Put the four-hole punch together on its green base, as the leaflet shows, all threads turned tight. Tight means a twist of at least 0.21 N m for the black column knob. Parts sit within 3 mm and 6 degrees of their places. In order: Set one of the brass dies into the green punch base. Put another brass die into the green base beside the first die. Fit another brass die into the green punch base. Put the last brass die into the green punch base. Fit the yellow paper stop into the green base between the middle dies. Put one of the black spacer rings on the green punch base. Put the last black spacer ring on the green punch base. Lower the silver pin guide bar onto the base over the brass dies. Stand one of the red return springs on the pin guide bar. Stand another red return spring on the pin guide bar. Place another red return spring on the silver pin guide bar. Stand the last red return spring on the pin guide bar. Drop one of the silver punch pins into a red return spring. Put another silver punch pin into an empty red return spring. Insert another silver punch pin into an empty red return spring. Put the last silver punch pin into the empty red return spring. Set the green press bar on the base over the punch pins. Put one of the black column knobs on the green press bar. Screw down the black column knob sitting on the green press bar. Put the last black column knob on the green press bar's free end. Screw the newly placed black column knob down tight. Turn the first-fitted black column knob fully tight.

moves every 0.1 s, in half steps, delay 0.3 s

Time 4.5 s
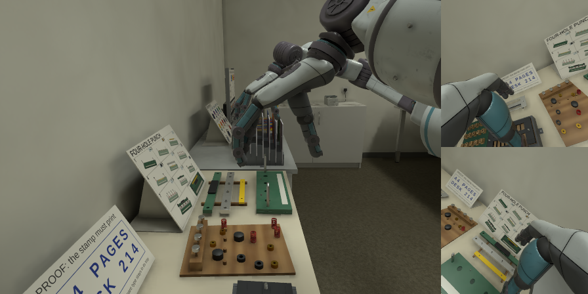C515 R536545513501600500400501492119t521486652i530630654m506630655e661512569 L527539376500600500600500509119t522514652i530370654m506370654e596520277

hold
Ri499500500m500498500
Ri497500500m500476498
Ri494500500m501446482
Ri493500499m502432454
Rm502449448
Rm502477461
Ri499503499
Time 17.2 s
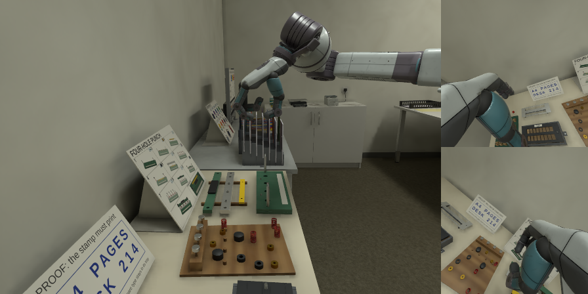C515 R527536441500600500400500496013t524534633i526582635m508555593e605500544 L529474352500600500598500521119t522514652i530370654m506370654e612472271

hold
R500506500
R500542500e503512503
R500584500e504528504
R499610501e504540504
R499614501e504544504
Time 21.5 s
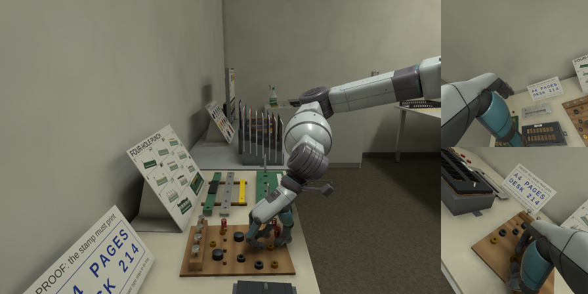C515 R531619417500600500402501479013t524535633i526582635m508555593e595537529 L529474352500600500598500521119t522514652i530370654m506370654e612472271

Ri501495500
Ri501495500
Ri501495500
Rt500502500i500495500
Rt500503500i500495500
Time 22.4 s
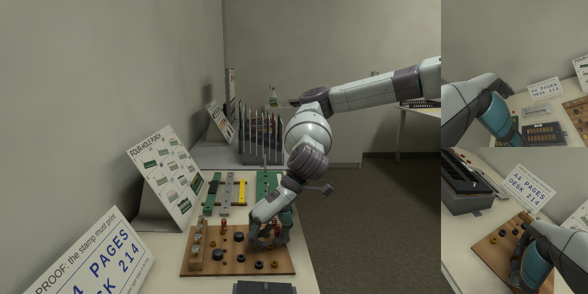C515 R530619417500600500402500479003t524540634i527572636m508555593e595537529 L529474352500600500598500521119t522514652i530370654m506370654e612472271

Rm500500496
Rm500500497
hold
R500500500
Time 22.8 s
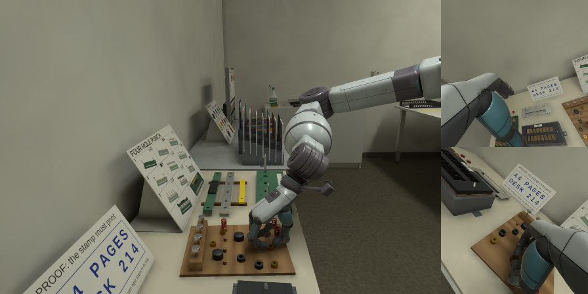C515 R531619417500600500402500479002t524540633i527572635m508555590e595537529 L529474352500600500598500521119t522514652i530370654m506370654e612472271

R500482503e499486504
R502462507e500474511
R503438525t501506498i501495498m500500498e512462528
R507426548500502500500e526458545
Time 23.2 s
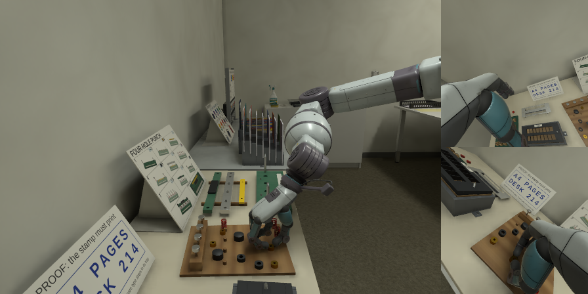C515 R530619417500600500402500479002t524540633i527572635m508555587e595537529 L529474352500600500598500521119t522514652i530370654m506370654e612472271

R506424569500506500500t501507497i501494497m500500497e539454557
R509430578500506500500e546458558
R510438585500506500500t501508497i501492496m500500497e555460561
R509444589501506499500e559462560
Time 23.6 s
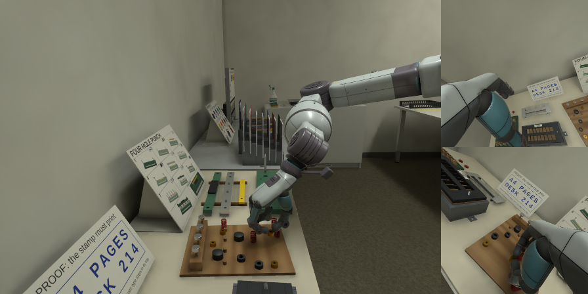C515 R531607422500600500402500480002t524541634i528572636m508555586e598530534 L529474351500600500598500521119t522514652i530370654m506370654e612472271

R509450592501506499500t501509496i501491495m500501497e566464561
R509456595500506500500e570470557
R511466599500508500500e576474556
R511476602500508497500t501510495m500500498
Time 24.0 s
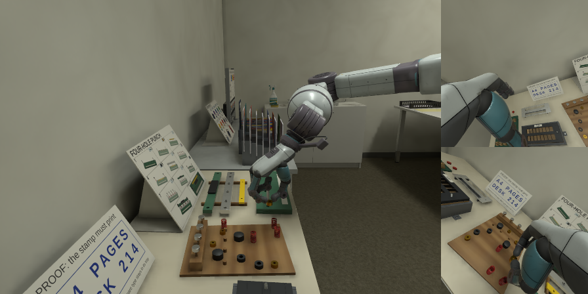C515 R533594440499600500401500484002t524541634i527572636m509555582e610522547 L529474352500600500598500521119t522514652i530370654m506370654e612472271

R509496603500508497500
R509520600500506500500
R509548586500506500500
R507570568
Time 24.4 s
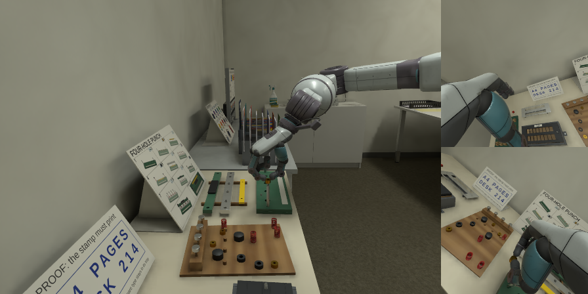C515 R536586460500600500401500489002t524541634i527572636m509556580e626516559 L529474352500600500598500521119t522514652i530370654m506370654e612472271

R504588545500504500500e519512507
R501590525e501516499
R500574511e494520494
R503554503e490514493
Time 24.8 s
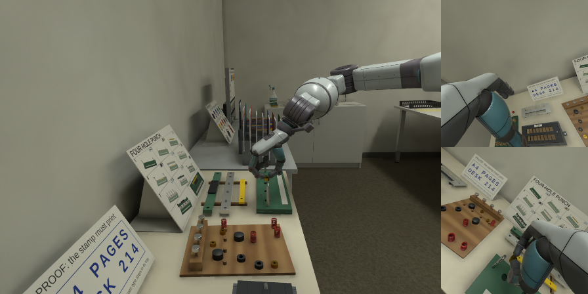C515 R538595478500600500400500493002t524541634i527572636m509556579e639517566 L529474352500600500598500521119t522514652i530370654m506370654e612472271

R500526500e493506496
R500508500
hold
hold
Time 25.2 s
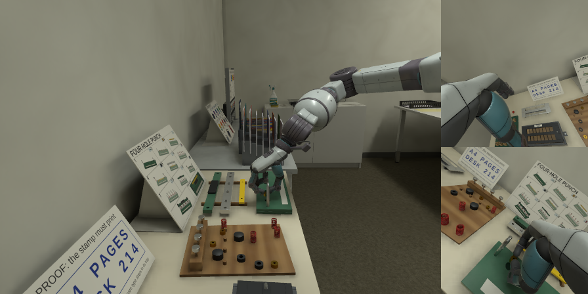C515 R538611482500600500400500494002t524541634i527572636m509556579e639520565 L529474352500600500598500521119t522514652i530370654m506370654e612472271

hold
R502504504490500499500
R504508507480500498500
R506510511474500498500
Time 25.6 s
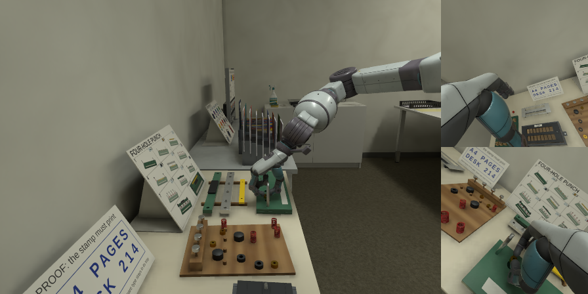C515 R538612482500600500400500494002t524541634i527572636m509556579e638520565 L529474352500600500598500521119t522514652i530370654m506370654e612472271

R506508508472500498500
R504506507479500499500
R500504503
R500504500
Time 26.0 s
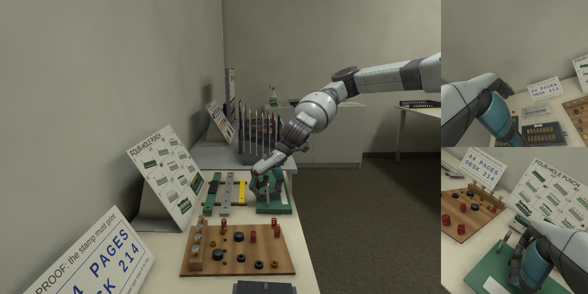C515 R539613483501599489400500494002t524541634i527572636m509556579e642520567 L529474351500600500598500521119t522514652i530370654m506370654e612472271

R500506500
R500506500
R500504503
R500502503
